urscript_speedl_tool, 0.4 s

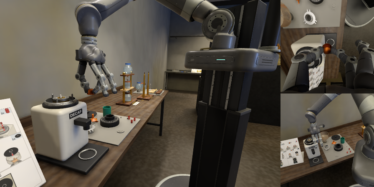R -204 113 593, 0 100 0, 92 0 -39, 19, tips 0 -23 175, 30 95 176, 0 20 177, -30 95 176. Base. Camera 388, 1 21 98, 100 -3 0

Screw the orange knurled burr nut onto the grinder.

speedl(in_tool([-0.159, -0.145, -0.045, 0.01, 0.00, -0.64]), a=5)
rq_move(248)
set_thumb([0.000, 0.000, 0.000])
set_index([0.000, 0.000, 0.000])
set_middle([0.000, 0.000, 0.000])
set_ring([0.000, 0.000, 0.000])
set_base([0.000, 0.000, 0.000])
